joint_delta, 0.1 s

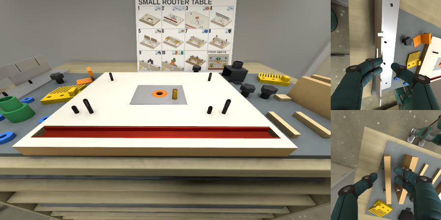R joints 63 113 -56 119 -77 71 96, 365 -438 105, -1 1 -100, -36 93 1, 36, tips 0 -27 146, 12 26 147, -12 26 147. L joints 68 88 -50 66 -62 87 -90, 501 493 113, 3 -40 -92, 10 -91 40, 17, tips 0 20 145, 12 -14 146, -12 -14 146. Torso joints 432. Base. Head 0 38. Camera 189 0 180, 79 0 -62, 0 -100 0

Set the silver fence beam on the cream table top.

R500500500500500500500501t500500500i500500500m500500500 L492498499505498489500484t500493498i500503498m500503498 B500500500
